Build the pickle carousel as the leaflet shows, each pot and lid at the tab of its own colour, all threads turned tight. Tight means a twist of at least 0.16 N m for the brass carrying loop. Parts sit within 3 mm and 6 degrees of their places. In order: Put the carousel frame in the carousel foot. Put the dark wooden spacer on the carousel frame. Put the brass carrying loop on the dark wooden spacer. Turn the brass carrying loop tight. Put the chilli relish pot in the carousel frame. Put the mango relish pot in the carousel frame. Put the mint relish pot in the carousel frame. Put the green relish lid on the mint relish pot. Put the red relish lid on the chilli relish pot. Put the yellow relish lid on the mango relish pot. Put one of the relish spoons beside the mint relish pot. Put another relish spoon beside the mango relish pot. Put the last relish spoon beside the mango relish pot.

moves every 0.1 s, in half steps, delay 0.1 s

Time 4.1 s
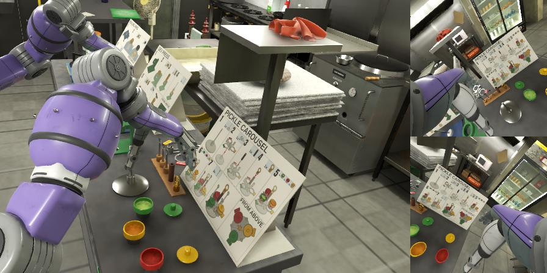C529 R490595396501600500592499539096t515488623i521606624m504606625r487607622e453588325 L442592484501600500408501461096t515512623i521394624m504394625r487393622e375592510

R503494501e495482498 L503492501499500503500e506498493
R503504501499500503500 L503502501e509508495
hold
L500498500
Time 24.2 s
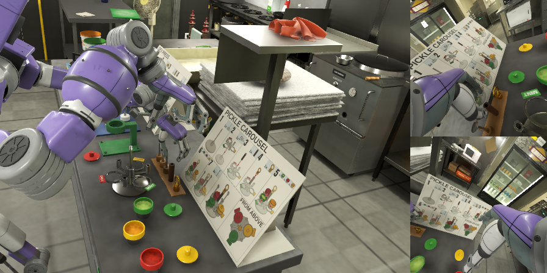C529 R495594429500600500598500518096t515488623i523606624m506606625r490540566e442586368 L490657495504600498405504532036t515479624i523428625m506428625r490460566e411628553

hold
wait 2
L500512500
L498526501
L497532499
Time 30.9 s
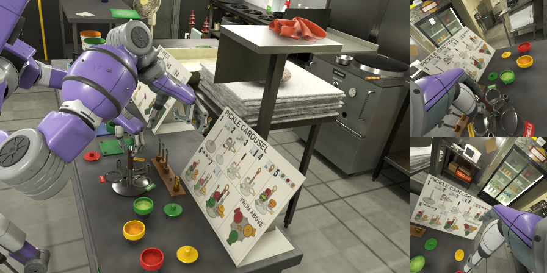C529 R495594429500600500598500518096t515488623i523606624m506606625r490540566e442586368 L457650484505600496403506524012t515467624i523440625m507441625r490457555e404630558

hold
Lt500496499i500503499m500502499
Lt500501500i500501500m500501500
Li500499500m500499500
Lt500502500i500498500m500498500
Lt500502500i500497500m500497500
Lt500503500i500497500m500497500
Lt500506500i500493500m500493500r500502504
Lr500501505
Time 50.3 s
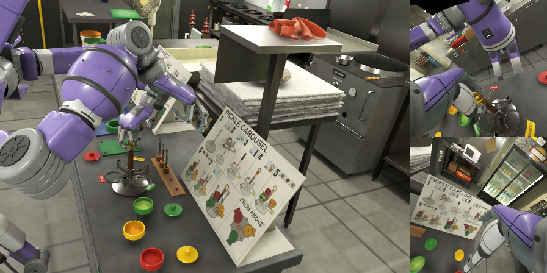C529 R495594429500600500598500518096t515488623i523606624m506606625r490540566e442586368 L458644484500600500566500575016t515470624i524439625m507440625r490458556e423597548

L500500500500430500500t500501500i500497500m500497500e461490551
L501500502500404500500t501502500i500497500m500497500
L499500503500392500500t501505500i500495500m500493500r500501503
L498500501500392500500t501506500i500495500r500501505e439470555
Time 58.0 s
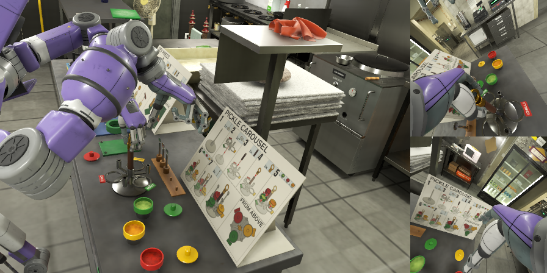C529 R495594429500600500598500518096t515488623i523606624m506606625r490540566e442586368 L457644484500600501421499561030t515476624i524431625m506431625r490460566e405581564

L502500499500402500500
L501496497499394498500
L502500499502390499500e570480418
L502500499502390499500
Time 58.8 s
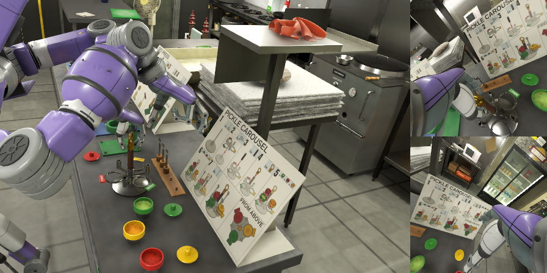C529 R495594430500600500598500518096t515488623i523606624m506606625r490540566e441585367 L458643484500600499438499422030t515476624i524431625m506431625r490460566e427572532

Re503508503 L497498499503392501500
L499494498503428501500
hold
L501500502500496500500
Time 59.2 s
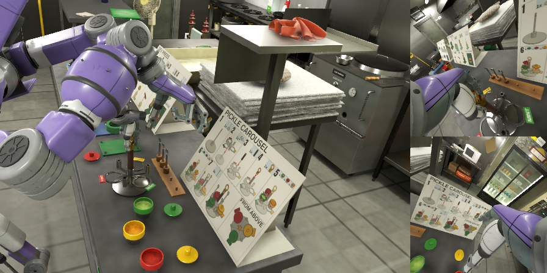C529 R495595429500600500598501518096t515488623i523606624m506606625r490540566e442586368 L458644484500600500495500400030t515476624i524431625m506431625r490460566e429571522

hold
hold
Lt500499500m500501500
Lt500493500i500506500m500507500
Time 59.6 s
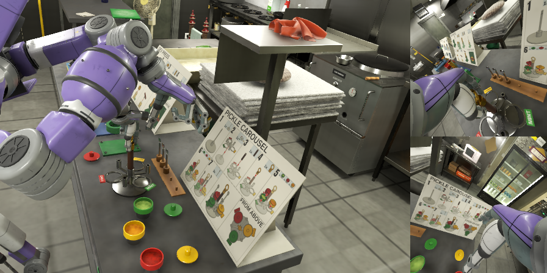C529 R495594429500600500598500518096t515488623i523606624m506606625r490540566e442586368 L458644484500600500495500400030t515476624i524431625m506431625r490460566e429571522

Lt500489500i500510500m500511500
Lt500499500i500501500m500499500
Lt500496499i499500500m500500499r500500499
L500500500t501492497i499501499m500502498r500500497
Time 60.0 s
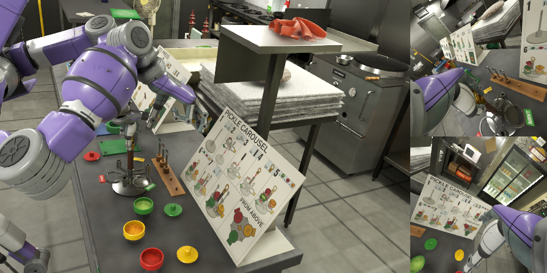C529 R495594429500600500598500518096t515488623i523606624m506606625r490540566e442586368 L458643484500600500495500400020t515471624i524435625m506435625r490460565e429571522

Lt501487497i499506499m500507498
Lr500500497
L501500502500504500500r500500497
L501500502500538500500e490486514
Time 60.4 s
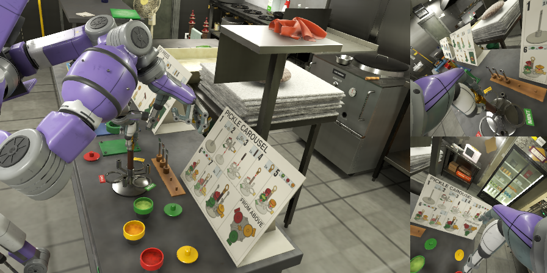C529 R495594429500600500598500518096t515488623i523606624m506606625r490540566e442586368 L458644484500600500494500400015t515468624i523438625m506438624r490460561e429571522

L501500502500580500500r500500497
L499500503500600500500r500499497
L501500502498606501500e466482568
L501500502498604501500
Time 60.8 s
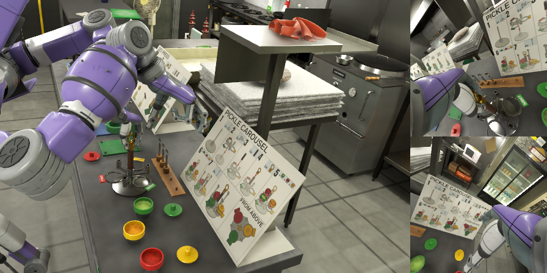C529 R494594429500600500598500518096t515488623i523606624m506606625r490540566e442586368 L457644484500600500434500425015t516468624i523438625m506439624r490459558e424567532

L500500500500606500500r500499498
L502500499500606500500e447510592
L502500499498606501500
L500500500498604501500r500498499e438522585
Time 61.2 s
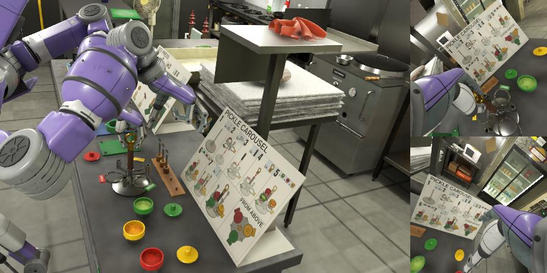C529 R494594430500600500598500518096t515488623i523606624m506606625r490540566e442586368 L457644484499600501400499494015t516468624i523438625m506439624r490458556e413569551

L499500498497604499500
L499500498498592501500e457502540
L499500498498578501500
L501500497498570501500
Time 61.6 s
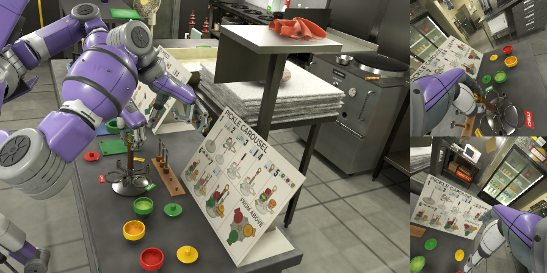C529 R495594430500600500598500518096t515488623i523606624m506606625r490540566e442586368 L457644484499600501419499559015t516468624i523437625m506438624r490456555e404570561

L501498497497566499500e496528517
L500498496499568498500e509564518
L500498496500568500500e516584515
L501500497501580502500t499489497e528584500
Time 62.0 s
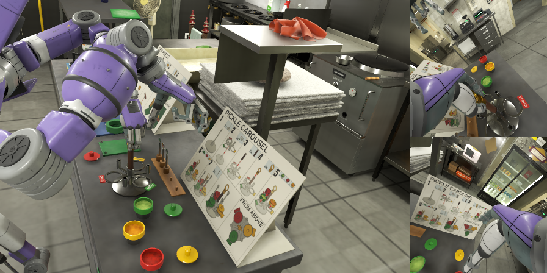C529 R495594430500600500598500518096t515488623i523606624m506606625r490540566e442586368 L458644484500600501457500590015t516468624i523438625m506439624r490456555e405582564

L499500498501594502500
L499500498500602500500
L499500496499606503500
L499500496501608502500e569518427
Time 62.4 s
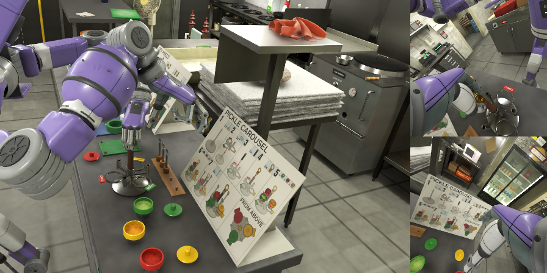C529 R495594429500600499598500518096t515488623i523606624m506606625r490540566e442586368 L458644484500600500528500596015t516468624i523437625m506439624r490456555e415593557

L499500496501604502500
L497498497501576502500
L497498497503536501500t498489496i500507498m500504499
hold
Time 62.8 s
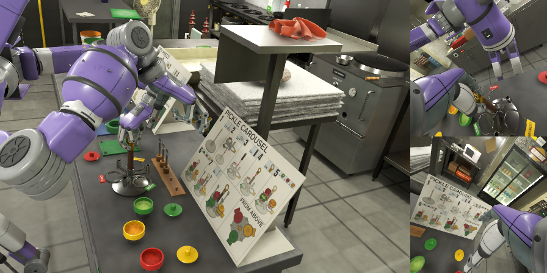C529 R495594429500600500598500518096t515488623i523606624m506606625r490540566e442586368 L458644484500600499573501568014t516468624i524437625m506439624r490456555e424595546

hold
L497498499503494501500t498489497i499505499
L497498499501486502500t499495499i499502500m500501500
L497498499500474500500t501500500i500499500m500499500e486494520
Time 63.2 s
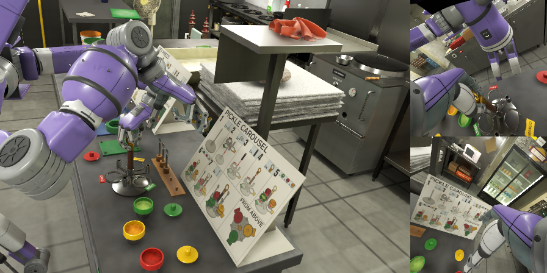C529 R495594429500600500598500518096t515488623i523606624m506606625r490540566e442586368 L458644484500600500570501572015t515469624i524438625m506439624r490456555e423595547

L497500499502460499500t501501500i500498500m500499500
L497500499502432499500t501501500i500497500m500498500
L498500501500406500500t501501500i500497500m500498500e442484567
L497500503500392500500t501502500i500496500m500496500
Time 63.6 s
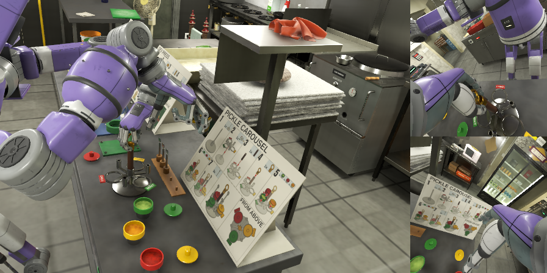C529 R495594429500600500598500518096t515488623i523606624m506606625r490540566e442586368 L458644484500600501528499596020t515471624i524435625m506437625r490456555e415593556

L498498501500390500500t500504500i500496500m500495500r500502504
L499498498497404499500m500495500r500501505e452452533
L500500500497418499500i500498500m500497501r500501505
L498500501500422500500m500498501r500501506
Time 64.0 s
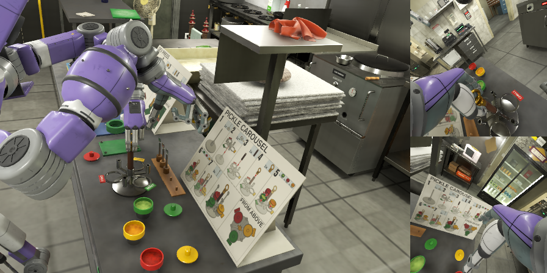C529 R495594429500600500598500518096t515488623i523606624m506606625r490540566e442586368 L458644484500600501458499591028t515475624i524431625m506432625r490458560e405584564

L498500501500424500500
L497500499500426500500r500501504e499486498
L499500498500426500500r500501502
L502500499500416500500
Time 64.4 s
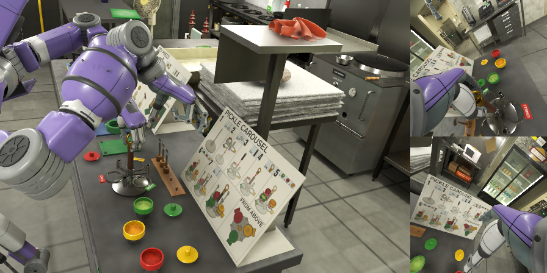C529 R495594429500600500598500518096t515488623i523606624m506606625r490540566e442586368 L457644484499600501416499554029t515475624i524431625m506431625r490459565e405579563

L502498499499406498500
L502498499499398498500e557484440
L502500499502392499500
L502500499503390501500e570482408
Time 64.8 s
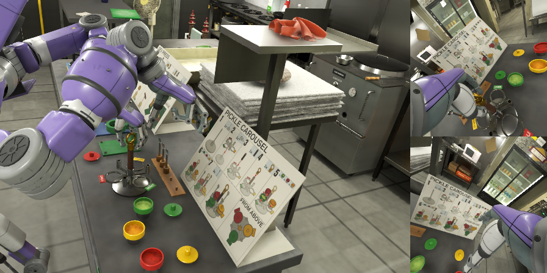C529 R495594429500600500598500518096t515488623i523606624m506606625r490540566e442585368 L458643484500600499401500484029t515475624i524431625m506431625r490460566e416577552

L500502500503388501500
L500500500503390501500e552486404
Re499500498 L497502499503390501500e534458397
L499500498503388501500e522452400
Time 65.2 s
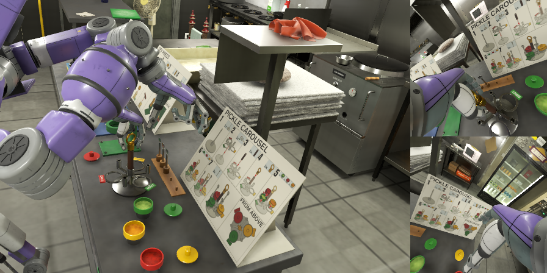C529 R495594430500600500598500518096t515488623i523606624m506606625r490540566e441585368 L458644484501600499445500417029t515475624i524431625m506431625r490460566e426572532

L499500498501390502500
L500496500501422502500
L498500501501470502500
L498500501
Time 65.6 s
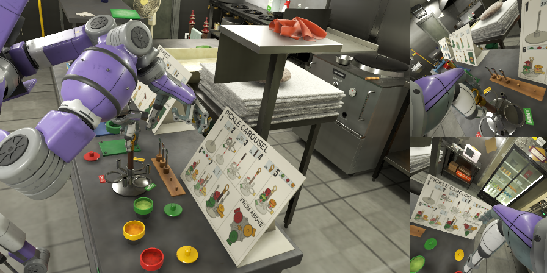C529 R495594429500600500598500518096t515488623i523606624m506606625r490540566e442585368 L458643484500600500496500400029t515475624i524431625m506431625r490460566e429571522

hold
hold
hold
Lt500496500i500504500m500505500
Lt500490500i500510500m500511500
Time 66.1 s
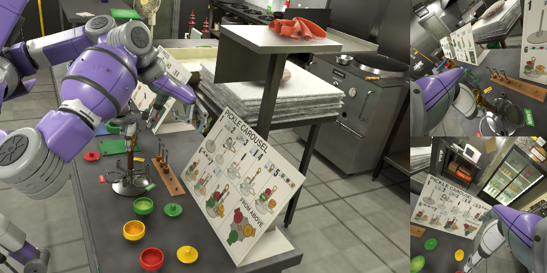C529 R495594429500600500598500518096t515488623i523606624m506606625r490540566e442585368 L458644484500600500496500400029t515475624i524431625m506431626r490460566e429571522

Lt500497500i500501500m500502500
Li500501500m500502500
Lt500500499i500501500m500502500
Lt500494498i499505499m500506498
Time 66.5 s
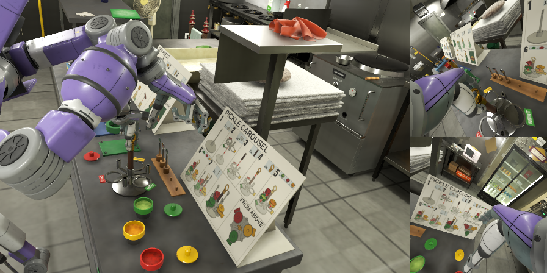C529 R495594429500600500598500518096t515488623i523606624m506606625r490540566e442585368 L458643484500600500496500400020t515471624i524435625m507437626r490460566e429571522

Lt501489497i499507498m499507497r500500497
Lt501489497
L500500500500516500500t501490498r500500497e495490504
L500500500500556500500i499505499r500500497
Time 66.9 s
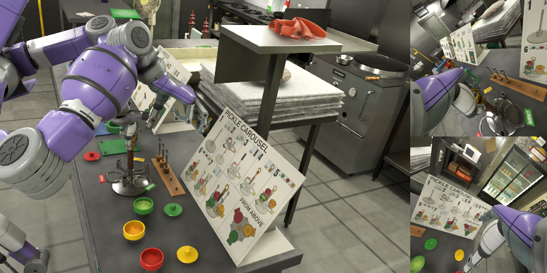C529 R495594429500600500598500518096t515488623i523606624m506606625r490540566e442585368 L458644484500600500494500400014t515468623i524438625m506440625r490460563e429570523

L500498500500590500500t501492498m500504499
L501498502500602500500r500500497e471482560
L501500502500602500500t499492498r500499497
L500500500500604500500t498490497i499506498m501504498e458494582
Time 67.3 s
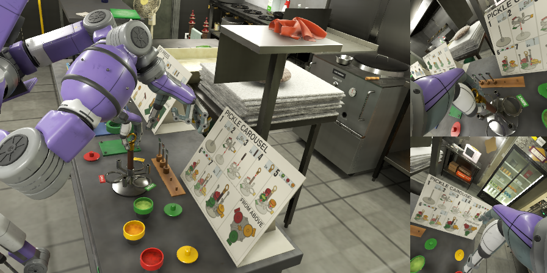C529 R494594429500600500598500518096t515488623i523606624m506606625r490540566e441585368 L458644484500600500435500424013t517468624i524438625m505441625r490460560e423567534

L500500500498606501500t498489497r500499498
L500500500498604501500r500499498e444512589
L499500498500604500500m500505498
L499500498500604500500e441520576
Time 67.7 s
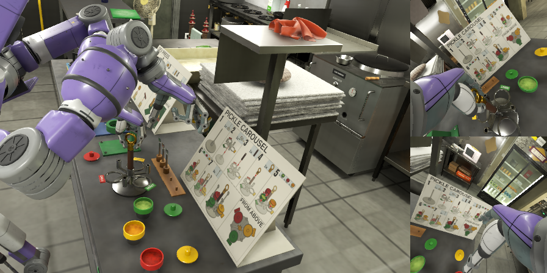C529 R495594430500600500598500518096t515488623i523606624m506606625r490540566e442585368 L458644484499600500400499491013t516467624i524438625m506440625r490458557e412569552

L499500498498602501500r500499499
L499500498498588501500e461496534
L499500498497574499500
L499498498499568498500
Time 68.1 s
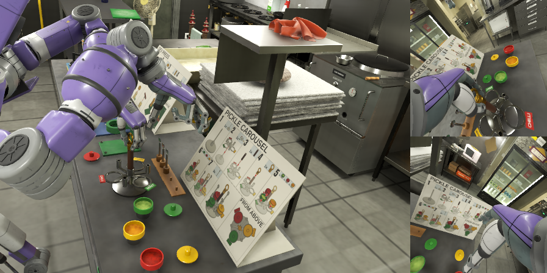C529 R495594430500600500598500518096t515488623i523606624m506606625r490540566e441585368 L458644484499600501418499557013t515467624i524438625m506440625r490457556e404570561

L501498497499568498500e501546519
L501498497500568500500e511578524
L499498498498572501500e519592512
L499500498500584500500
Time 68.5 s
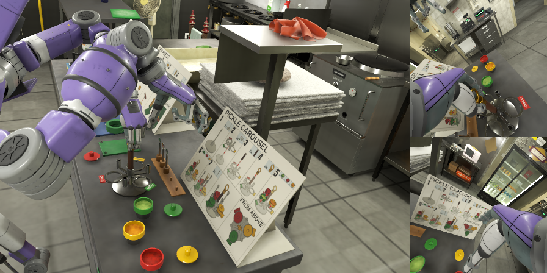C529 R495594430500600500598500518096t515488623i523606624m506606625r490540566e441585368 L458644484500600501456499590013t515468624i524439625m506440625r490457556e405584564

L499500498500594500500
L499500498500604500500
L499500498500606500500
L499498498500608500500e563516429
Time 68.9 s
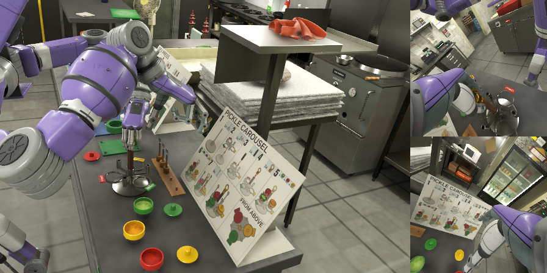C529 R495594429500600500598500518096t515488623i523606624m506606625r490540566e441585368 L458644484500600500524500597013t515468624i524439625m506441625r490457556e416594556

L499498498501602502500
L499498498503566501500t498488496m500504498
hold
L497498499502504499500
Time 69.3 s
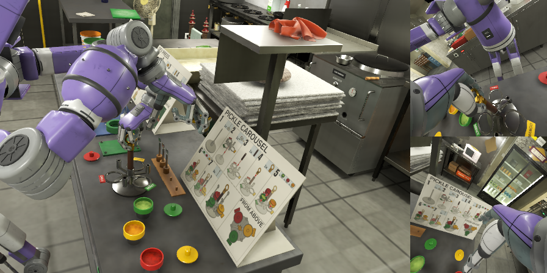C529 R495594429500600500598500518096t515488623i523606624m506606625r490540566e442585368 L458644484500600499573501568013t516468624i524439625m506441625r490457556e424595546

hold
Lt498491497i499504499m500503499
L497498499502494499500t500497499i500501500m500501500
L497498499502486499500t500501500i500499500m500499500
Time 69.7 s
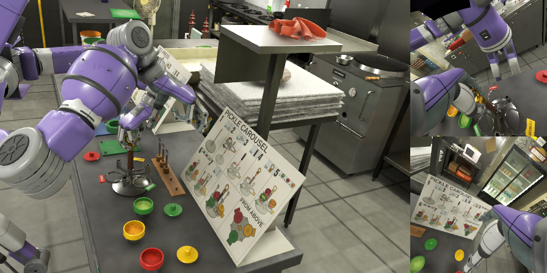C529 R495594430500600500598500518096t515488623i523606624m506606625r490540566e442585368 L458644484500600499573501568014t515468624i524439625m506441625r490457556e424595546

L499498498502474499500t500501500m500498500e487492518
L500500500503460501500t500501500i500498500m500498500
L499500503500432500500t500501500i500497500m500497500
L499502503500406500500t500504500i500494500m500493500r500501502e444486566
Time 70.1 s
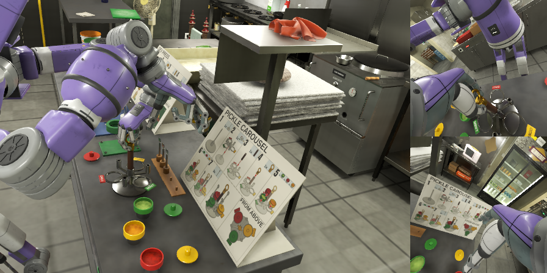C529 R495594429500600500598500518096t515488623i523606624m506606625r490540566e441585367 L458644483500600500554500584019t515471624i524437625m506439625r490457556e419594553

L499500503500390500500t500505500m500493500r500501505
L498498501500390500500t500504500r500503506
L499498498499404498500t500501500i500498500r500502506e449448536
L500500500499416498500r500501505
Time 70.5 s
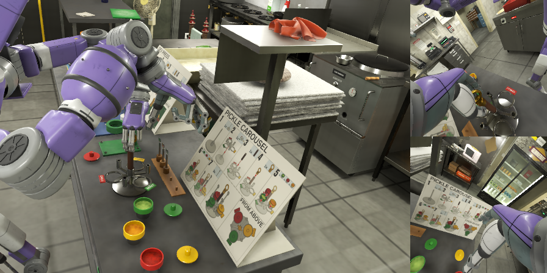C529 R494594430500600500598500518096t515488623i523606624m506606625r490540566e441585368 L458644484499600501479499598029t515476624i524432625m506431625r490460561e407587564

L500500500499422498500r500500504
L498500501500426500500
L497500499500428500500e500484496
L499500498500424500500
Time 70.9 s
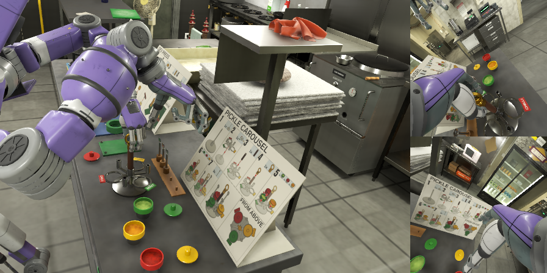C529 R495594429500600500598500518096t515488623i523606624m506606625r490540566e442585368 L457644484499600501429499571030t515476624i524431625m506431625r490460566e404579564

L502498499500414500500
L502498499499406498500
L502500499499400498500
L502500499500392500500e566478420
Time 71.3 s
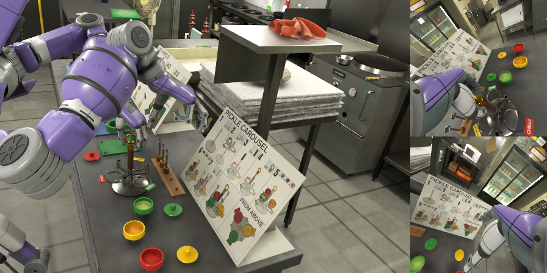C529 R495594429500600500598500518096t515488623i523606624m506606625r490540566e442585368 L457644484500600500401500514030t515476624i524431625m506431625r490460566e412578556

L500500500503390501500
L500500500503388501500
L500502500503388501500e555492402
Re503504501 L500500500503390501500e535460399
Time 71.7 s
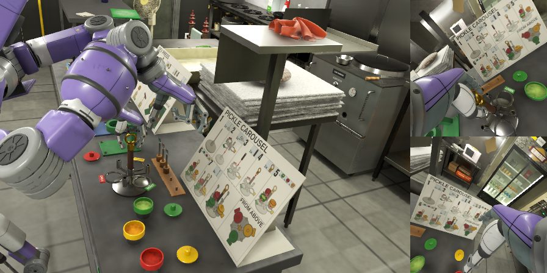C529 R495594429500600500598500518096t515488623i523606624m506606625r490540566e441585367 L458644484500600499422499437030t515476624i524431625m506431625r490460566e425575538

L498500501503388501500e522452400
L497500499503390501500
L499496498503424501500
L500502500501468502500
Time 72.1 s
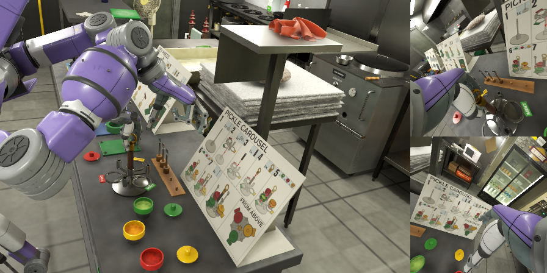C529 R495594429500600500598500518096t515488623i523606624m506606625r490540566e442586368 L458643484501600500490500400030t515476624i524431625m506431625r490460566e429571522

hold
L498500501
Lt500498500i500501500m500502500
Lt500493500i500506500m500507500
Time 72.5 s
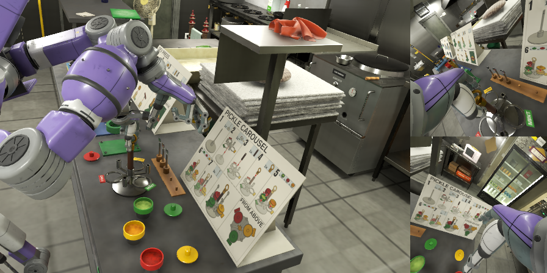C529 R495594429500600500598500518096t515488623i523606624m506606625r490540566e442586368 L458643484500600500496500400030t515475624i524431625m506431625r490460566e429571522

Lt500492500i500508500m500505500
Lt500495499i500502500m500502499
Lt501491497i499503499m500504498r500500497
Lt501488496i499504498m500506498
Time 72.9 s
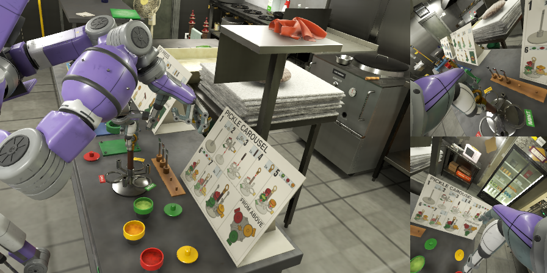C529 R495594429500600500598500518096t515488623i523606624m506606625r490540566e442586368 L458643484500600500496500400018t515469624i524436625m506436625r490460566e429571522

L500500500r500500497
Lm500503499r500500497
L500500500500504500500m500503499e497492499
L501500502500536500500r500500497e491484510
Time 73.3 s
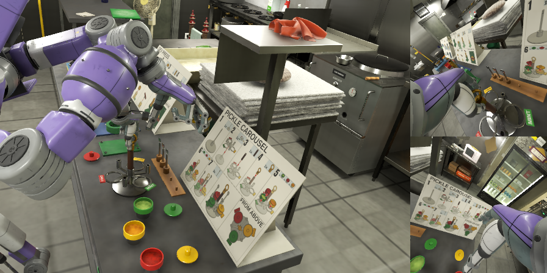C529 R495594429500600500598500518096t515488623i523606624m506606625r490540566e442585368 L458644484500600500495500400014t515467623i523437624m506439624r490460561e429571522

L501498502500576500500r500499497
L501498502500598500500
L501500502500606500500e469486565
L501500502498606501500r500499498
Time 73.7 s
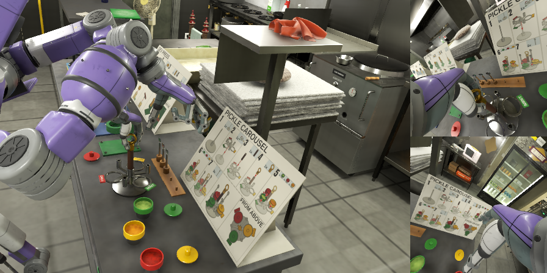C529 R494594429500600500598500518096t515488623i523606624m506606625r490540566e442586368 L457644484500600500436500424014t516467623i523438624m506439624r490459558e424567532

L500498500498606501500e453498586
L502498499498608501500
L502500499499606498500r500499499e441518593
L500500500499604498500
